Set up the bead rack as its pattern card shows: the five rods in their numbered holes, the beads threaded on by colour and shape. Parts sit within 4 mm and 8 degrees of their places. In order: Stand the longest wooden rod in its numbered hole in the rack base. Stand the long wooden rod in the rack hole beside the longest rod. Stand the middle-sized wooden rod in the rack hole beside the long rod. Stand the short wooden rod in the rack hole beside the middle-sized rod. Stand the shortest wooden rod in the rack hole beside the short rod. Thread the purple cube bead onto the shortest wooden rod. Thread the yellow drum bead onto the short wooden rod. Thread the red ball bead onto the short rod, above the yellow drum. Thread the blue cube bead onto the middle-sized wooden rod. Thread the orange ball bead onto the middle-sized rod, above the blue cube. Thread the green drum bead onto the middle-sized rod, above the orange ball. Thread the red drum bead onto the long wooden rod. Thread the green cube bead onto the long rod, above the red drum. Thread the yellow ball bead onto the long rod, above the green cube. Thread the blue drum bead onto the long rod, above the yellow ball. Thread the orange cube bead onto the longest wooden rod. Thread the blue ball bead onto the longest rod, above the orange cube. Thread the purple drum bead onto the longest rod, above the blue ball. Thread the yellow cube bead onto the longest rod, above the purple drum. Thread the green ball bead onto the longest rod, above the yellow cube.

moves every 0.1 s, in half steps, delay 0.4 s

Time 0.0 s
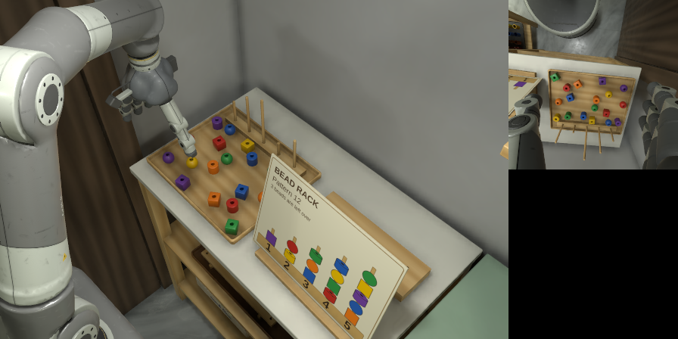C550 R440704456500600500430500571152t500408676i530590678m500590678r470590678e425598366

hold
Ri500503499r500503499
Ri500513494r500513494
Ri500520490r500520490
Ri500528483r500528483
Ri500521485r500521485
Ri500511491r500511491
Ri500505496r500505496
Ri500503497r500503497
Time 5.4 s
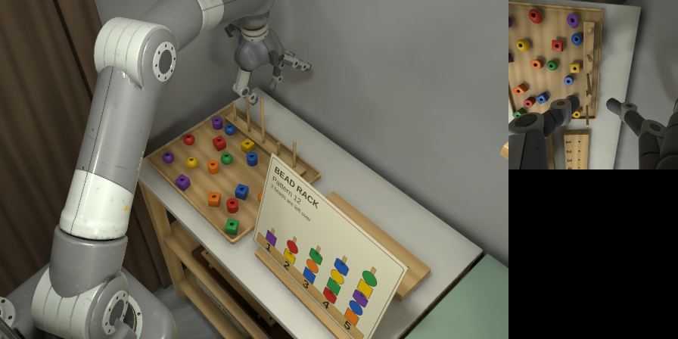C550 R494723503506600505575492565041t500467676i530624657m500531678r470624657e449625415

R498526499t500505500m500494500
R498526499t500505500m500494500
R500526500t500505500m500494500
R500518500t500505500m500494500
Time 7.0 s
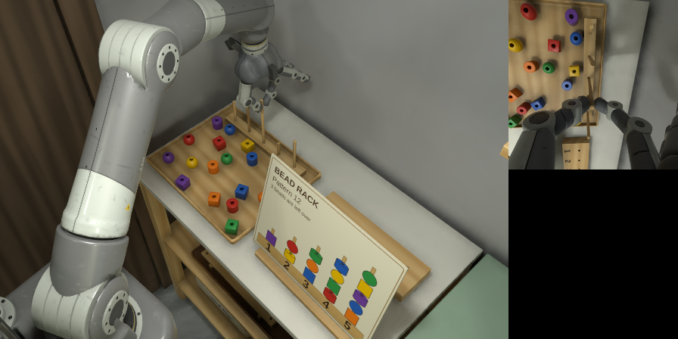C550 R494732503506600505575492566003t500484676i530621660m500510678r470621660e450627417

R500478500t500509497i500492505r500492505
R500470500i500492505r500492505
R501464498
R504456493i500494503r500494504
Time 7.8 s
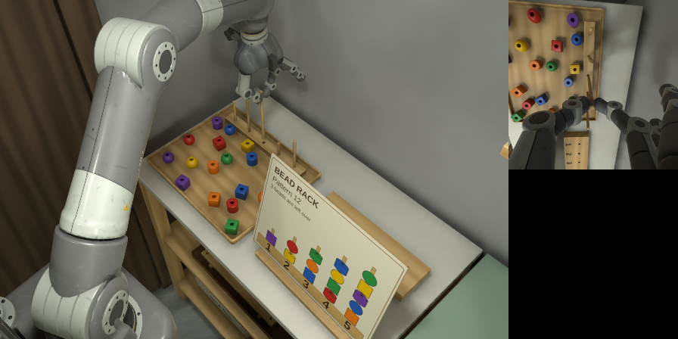C550 R494723503506600505575492566002t500484675i530604672m500510678r470604672e449624414

R557476404i500496502r500496501
R562488395r500494503
R563496397
R564504399
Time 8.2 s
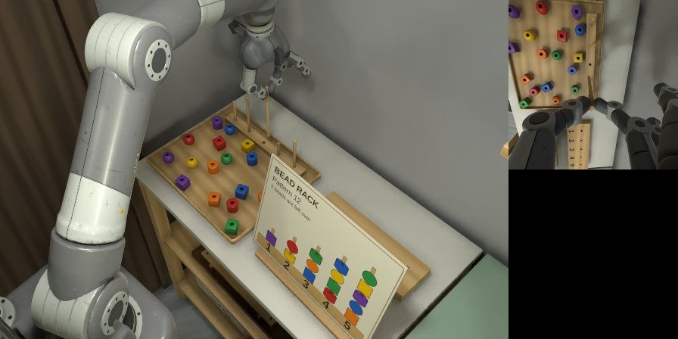C550 R500714491506600506575492566002t500484675i530597675m500510678r470601673e449616405

R568510400
R570512402
R572514401
R574514403
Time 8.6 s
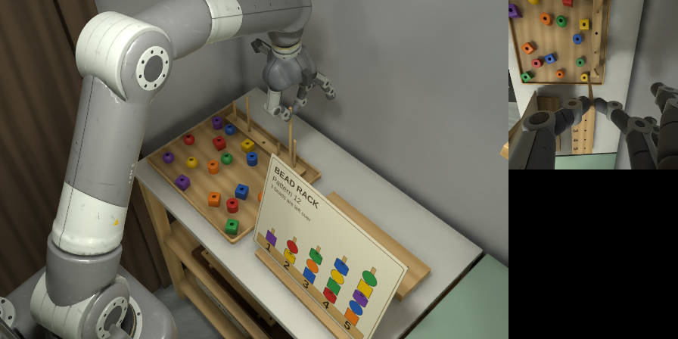C550 R514713469506600506575492566002t500484675i530595676m500510678r470595676e452609393

R575516404
R578516407
R579514409
R580514411
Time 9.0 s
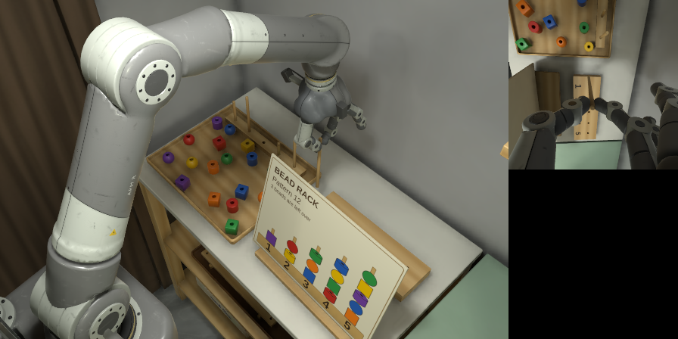C550 R530716447506600506575492566002t500484675i530595676m500510678r470595676e457607385

R583514410
R586516413
R585516417
R575512427
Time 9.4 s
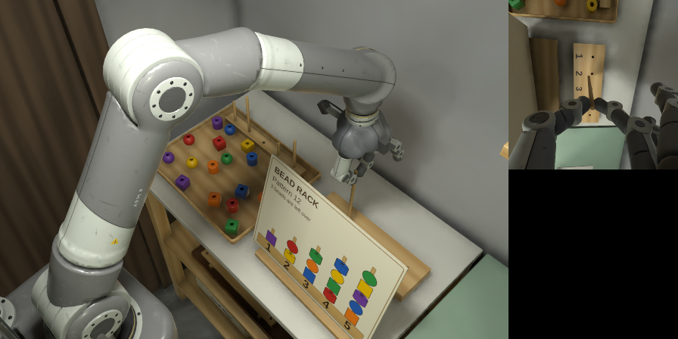C550 R548719427506600505575492566002t500484675i530595676m500510678r470595676e465608380

R563510441
R546506458
R532506472
R519502484
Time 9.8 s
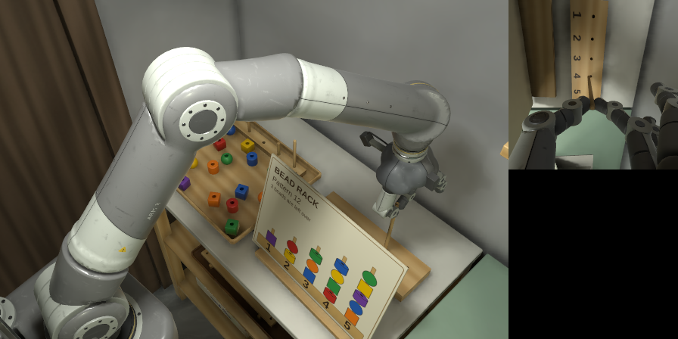C550 R566722408505600505575492566002t500484675i530595676m500510678r470595676e476613376

R509502492
R504500495
R501500498
hold
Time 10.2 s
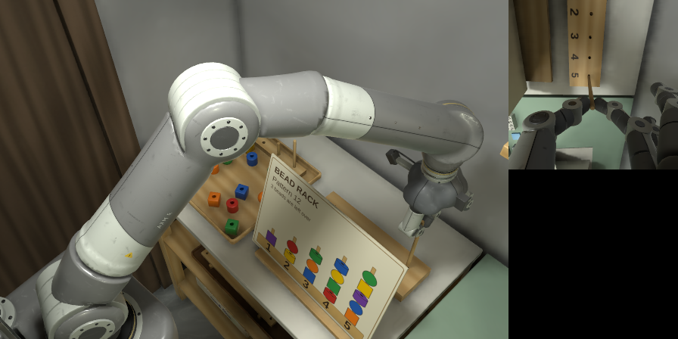C550 R574724401506600505575492566002t500484675i530595676m500510678r470595676e482617374

hold
hold
hold
R499498502
hold
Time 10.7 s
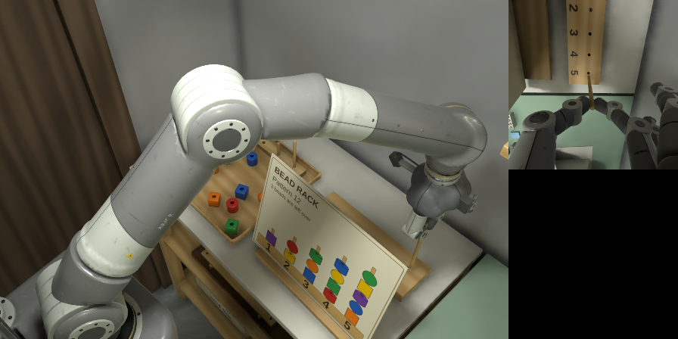C550 R574724401506600505575492565002t500484675i530595676m500510678r470595676e482617374

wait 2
R499502502
R496504505
R494506508
R495508506
R496508505
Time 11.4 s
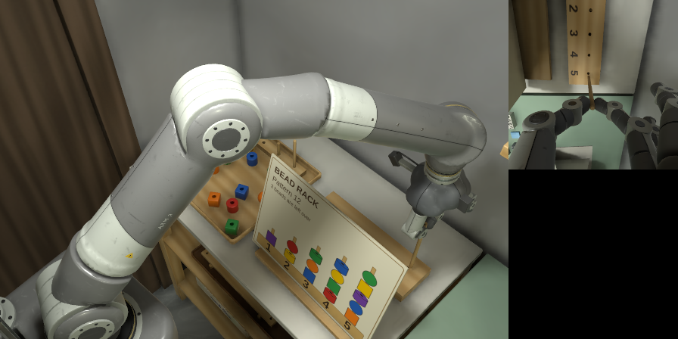C550 R574724401506600505575492565002t500484675i530595676m500510678r470595676e482617374

R499508502
R499506502
R500504500
R500504500
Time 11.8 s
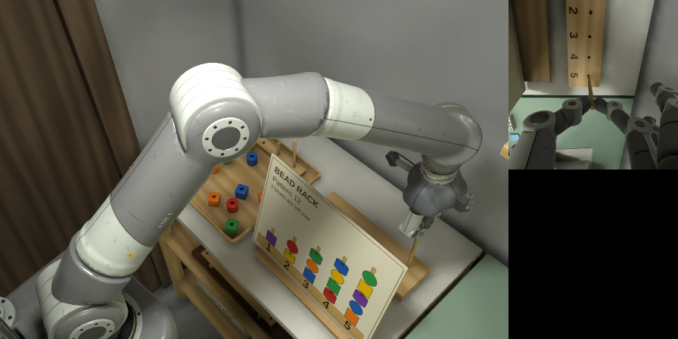C550 R573725402506600505575492566002t500484675i530595676m500510678r470595676e482617374

R500504500
R500506500
R500506500
R498508499
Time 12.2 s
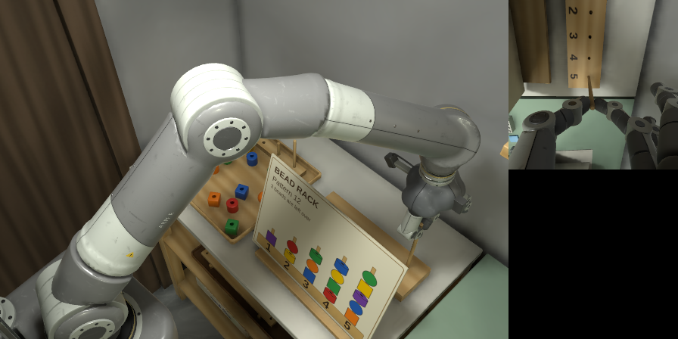C550 R573727402506600505575492566002t500484675i530595676m500510678r470595676e482617374

R498508499
R500510500
R500510500
R498510499
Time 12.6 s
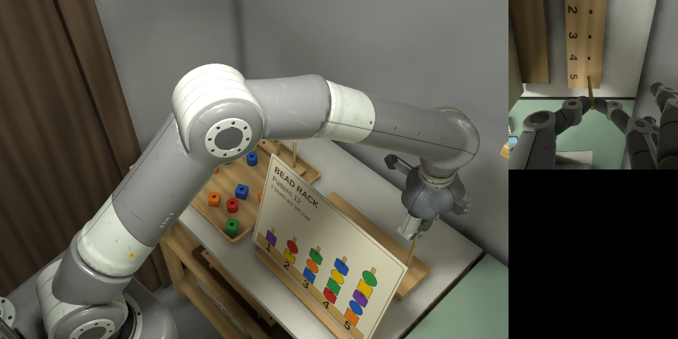C550 R573728402506600505575492565002t500484675i530595676m500510678r470595676e482618375

R498508499
R500508500
R499506502
hold
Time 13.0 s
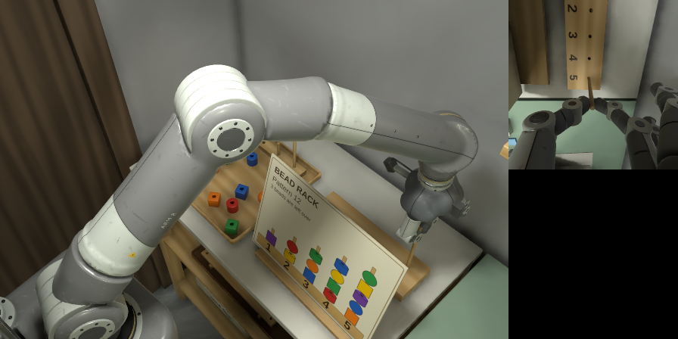C550 R573730402506600505575492565002t500484675i530595676m500510678r470595676e483618375

hold
hold
Rt500507497m500490496
R500498500t500502499m500497499
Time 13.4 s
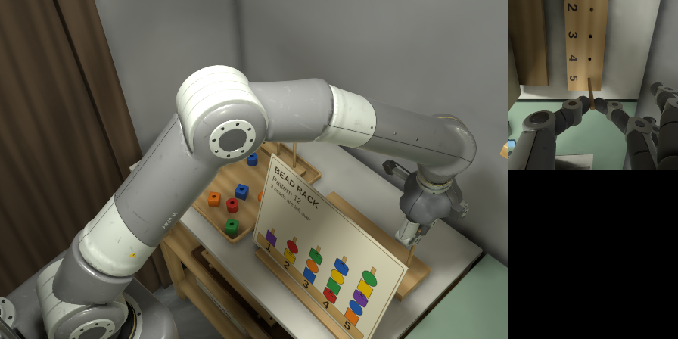C550 R572731402506600505575492565002t500484675i530595676m500510678r470595676e483618375

Rt500499500m500501500
R501498498t500498500m500502500
R501494498t500497500m500503500
R500490500t500496500m500504500
R500482500t500491500i500515492m500511500r500514492
R499474502t500494500i500519489r500519489
R495472506i500523485r500520488
R490476512i500516489r500517488
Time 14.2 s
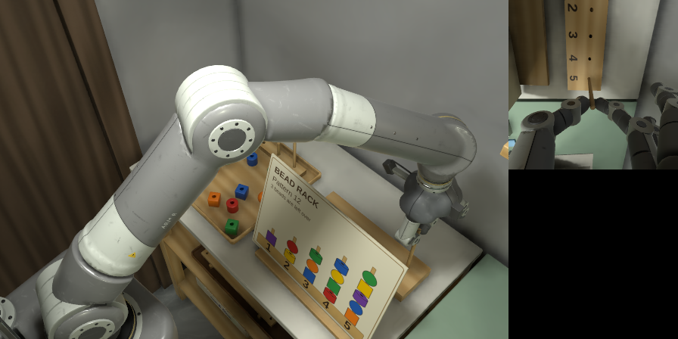C550 R573730402506600505575492565008t500481676i530595676m500513678r470595676e483618375

R480484527t500499500i500511492r500511491
R467492543i500505495r500507494
R447498566i500502498
R431502586i500502498
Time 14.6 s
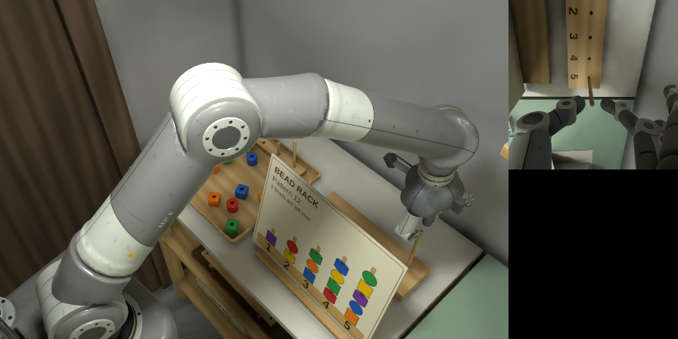C550 R572725403506600505575492566024t500475676i530616664m500523678r470615665e480616374

R425506596i500503497r500501499
R425508596500500500500i500505496
R426508594
R424508593
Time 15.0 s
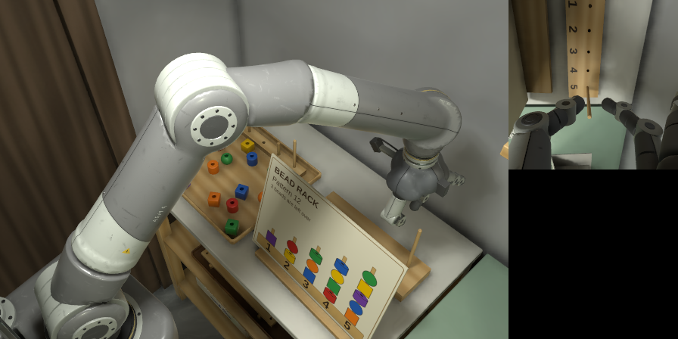C550 R563724415506600505575492565026t500474676i530621660m500523678r470624657e474613379

R426508594i500501499
R426510594
R426510594
R424508593
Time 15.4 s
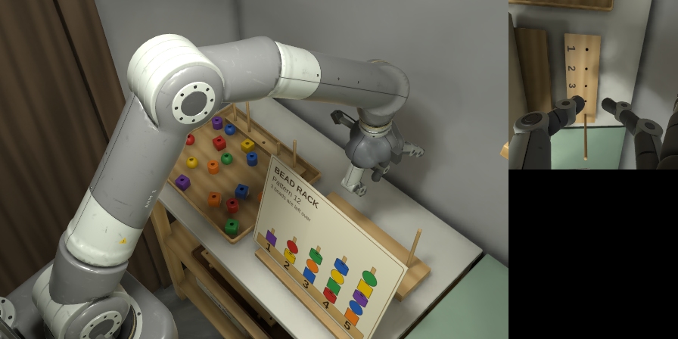C550 R546725436506600505575492565026t500474676i530624657m500523678r470625657e466612386

R423508595
R425508596
R426508594e467520548
R427508593
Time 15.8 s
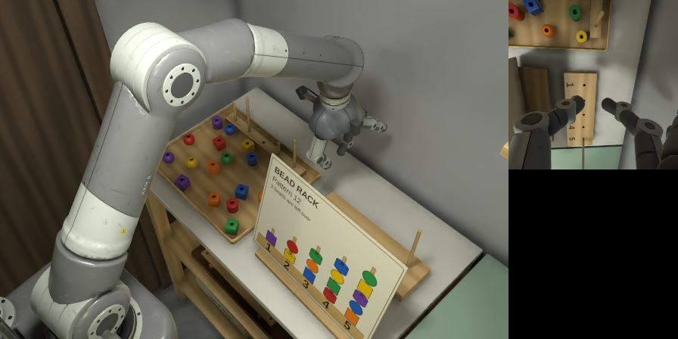C550 R529728457506600505575492565026t500474676i530625657m500523678r470625657e460613395

R426508594
R426508594
R426508594
R428508591
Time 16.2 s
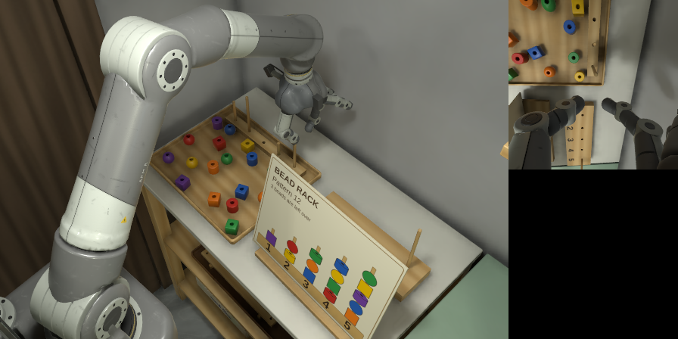C550 R513729478506600505575492565026t500474676i530625657m500523678r470625657e454618405

R435508581
R446506567
R463504547
R476502532
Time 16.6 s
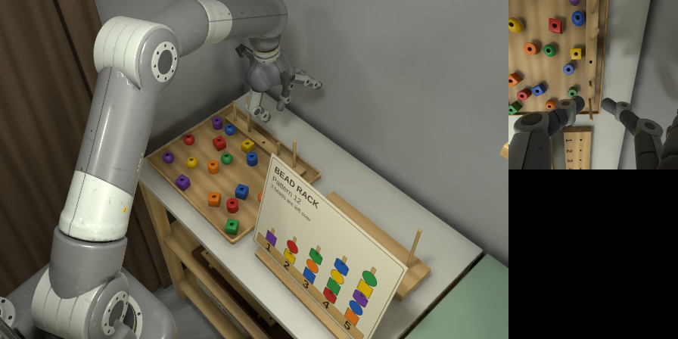C550 R496731499506600505575492565026t500474676i530625657m500523678r470625657e448626416

R486502520
R491502511
R496500505
hold
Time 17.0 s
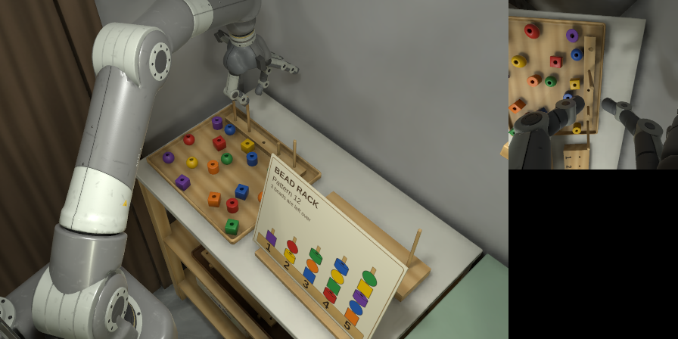C550 R486732512506600505575492565026t500474676i530625657m500523678r470625657e445633423

hold
hold
hold
hold
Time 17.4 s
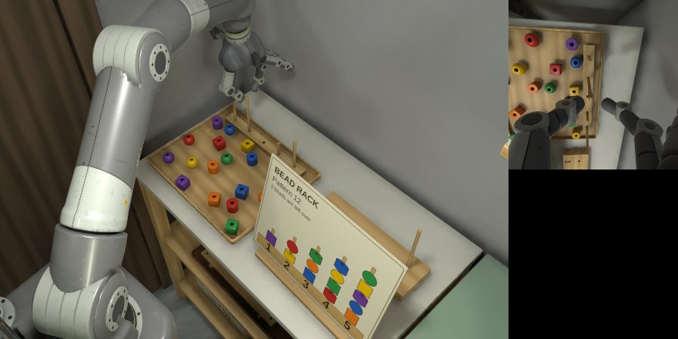C550 R484733515506600505575492565026t500474676i530625657m500523678r470625657e444634424

R500500497
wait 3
R500514500t500505500m500494500
R500528500
R500530500t500505500m500494500
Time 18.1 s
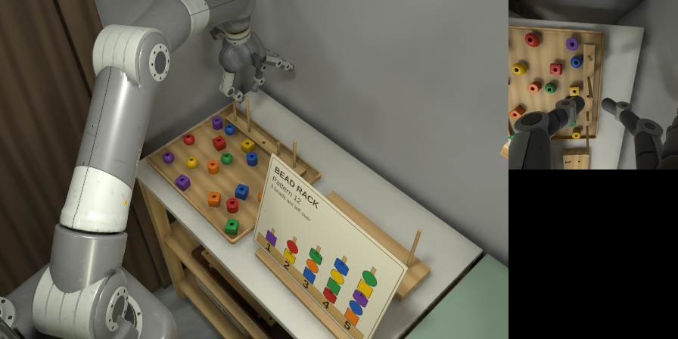C550 R484733514506600505575492565026t500474676i530625657m500523678r470625657e444633423

R500522500t500505500m500494500
R500512500t500505500m500494500
R500506500t500505500m500494499
Rt500505500m500494499
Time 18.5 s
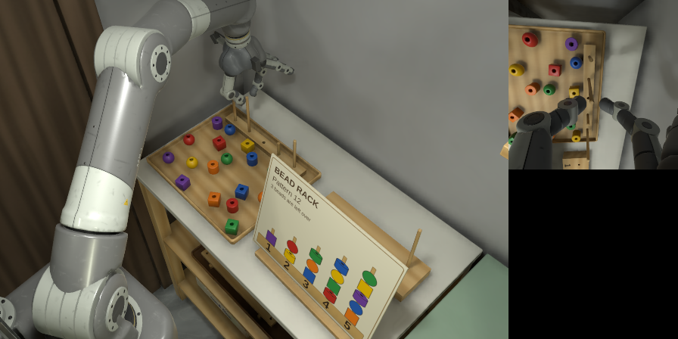C550 R484737514506600505575492565016t500479676i530625657m500518678r470625657e445635425

Rt500505500m500494500
Rt500502499i500499501m500496498r500499501
Rt500505497i500495504m500490495r500494505
R500498500t500508496i500493506m500485493r500493506
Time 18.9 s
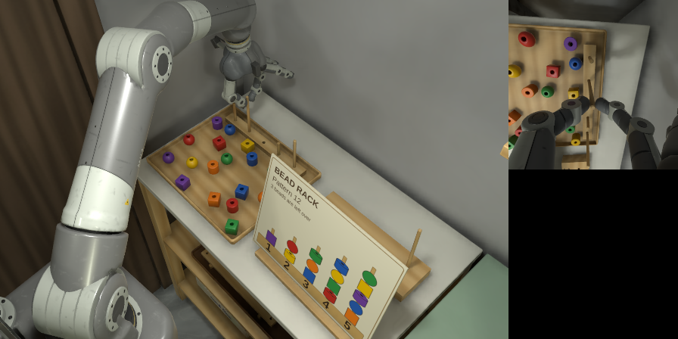C550 R484739514506600505575492565005t500484676i530625657m500512678r470625657e445635425

R500494500i500493506r500492506
R500484500t500509497i500492506m500486494r500492506
R500476500i500492506r500492506
R500470500i500492506r500492505
R502468494i500492505r500492505
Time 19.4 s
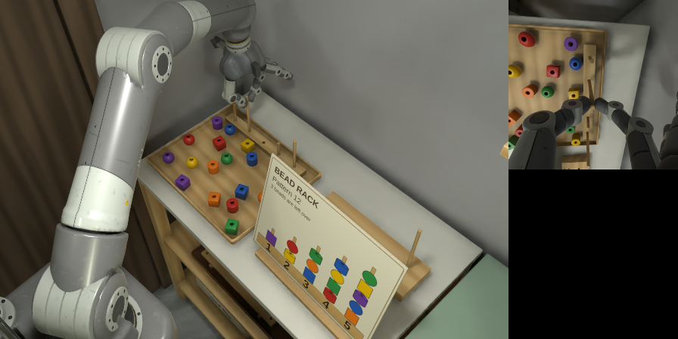C550 R484739514506600505575492565003t500484675i530620661m500510678r470619661e445635425

R516476469t500509496i500492505r500492505
R533486439r500492505
R547490416i500494503r500492505
R554490407i500495503r500493504
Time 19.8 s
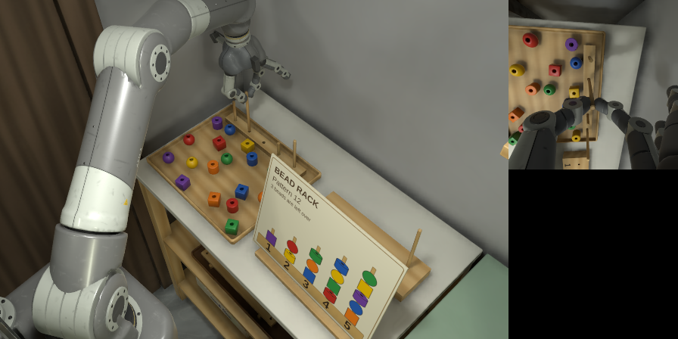C550 R484733514506600505575492565002t500485676i530611668m500510678r470609668e444633423

R558490400
R562490395i500496502
R568488395i500498501
R571488397
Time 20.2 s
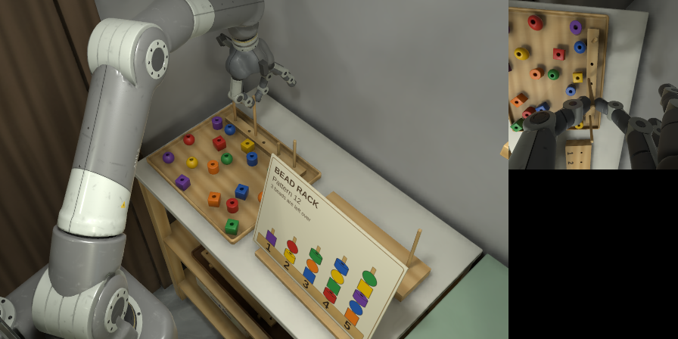C550 R492730500506600506575491565002t500485675i530602673m500510678r470600674e447622413

R571490400i500499500r500499500
R574490400
R576488400
R578488401i500497501r500499500
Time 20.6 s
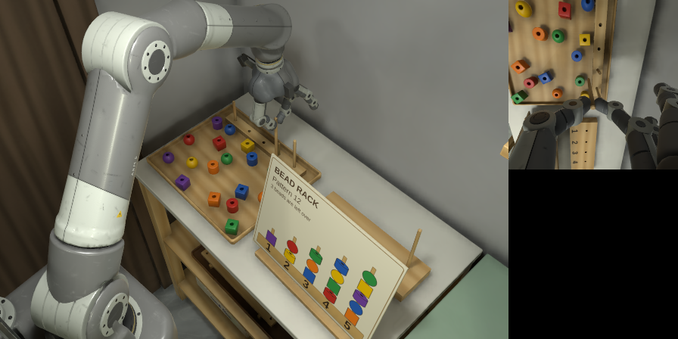C550 R506728477506600506575491565002t500485675i530598675m500510678r470597676e451613400

R580490405
R580490408
R583492408
R587494409
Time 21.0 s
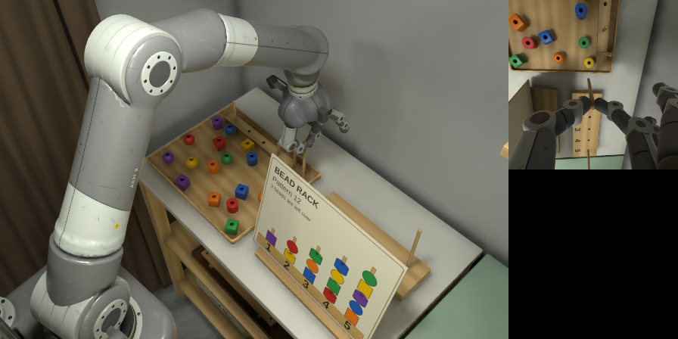C550 R523725455506600506575491566002t500485675i530597675m500510678r470596676e457609389

R587500412
R586506413
R583512420
R574522431
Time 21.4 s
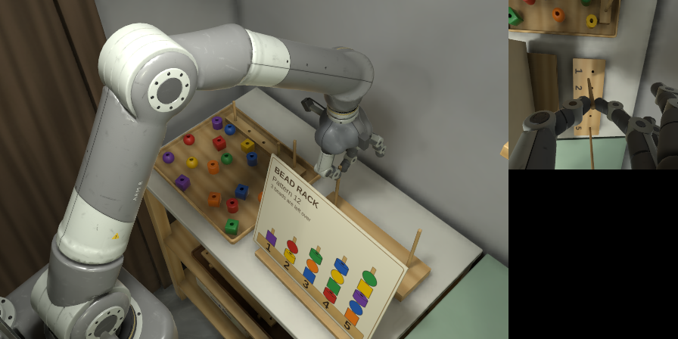C550 R541723434506600506575492566002t500485675i530595676m500510678r470595676e464609383

R550524456
R525522479
R508516494
R503510497
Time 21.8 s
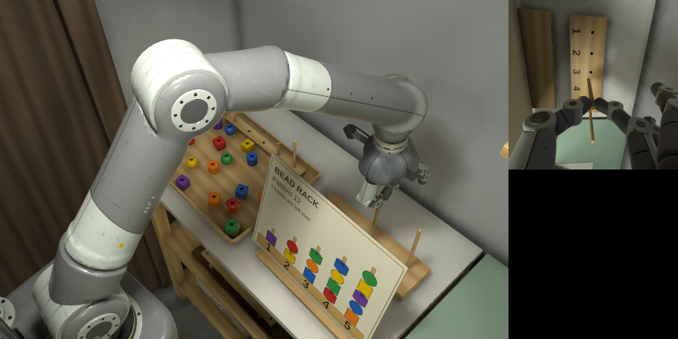C550 R559725416506600506575492565002t500485675i530595676m500510678r470595676e475613379

R501506498
R500504500
hold
hold
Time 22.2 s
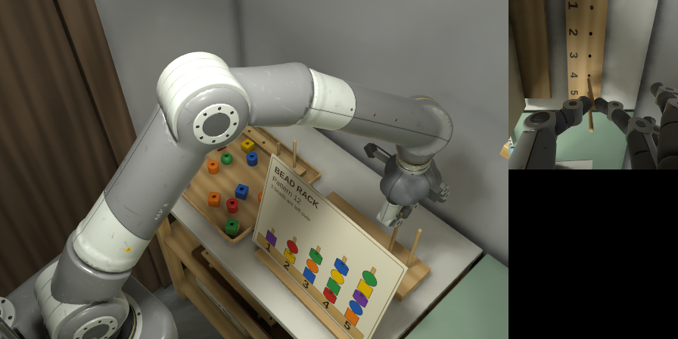C550 R565730411506600505575492566002t500485675i530595676m500510678r470595676e478616378

hold
R499500502
R496504505
R496506507
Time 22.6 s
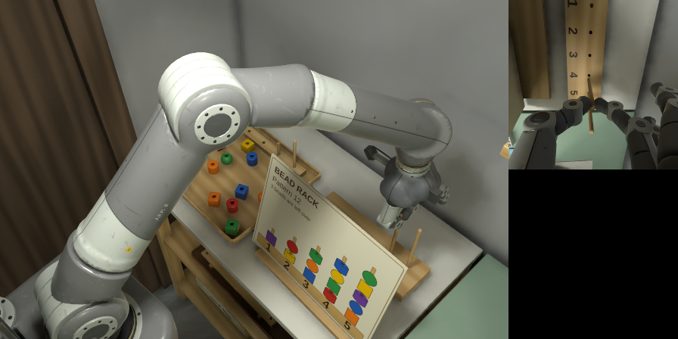C550 R565731411506600505575492565002t500485675i530595676m500510678r470595676e478616378

R495508509
R498508506
R497508503
R500506500
R500504500
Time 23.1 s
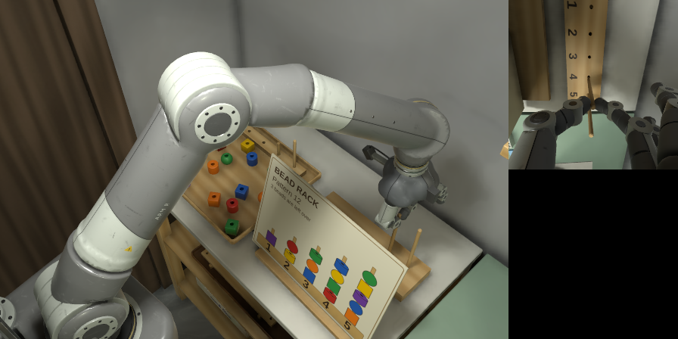C550 R564732413506600505575492565002t500485675i530595676m500510678r470595676e478616379

R500504500
R500504500
R500506500
R500506500
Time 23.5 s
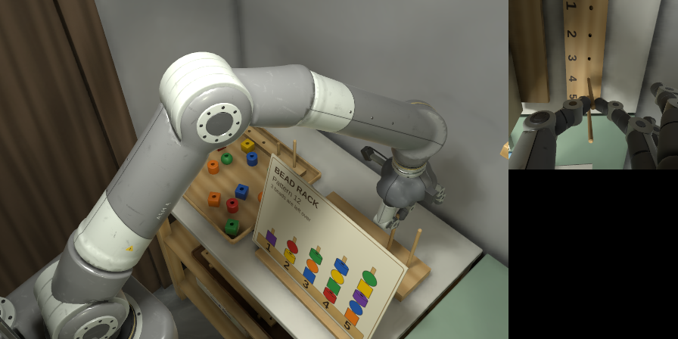C550 R564733413506600505575492565002t500485675i530595676m500510678r470595676e478617379

R500506500
R498508499
R498510499
R498510499
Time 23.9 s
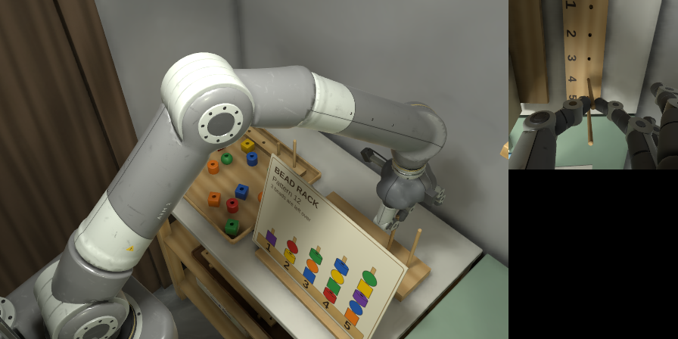C550 R564735413506600505575492565002t500485675i530595676m500510678r470595676e479617380

R498510499
R497510500
R499508502
R499506502
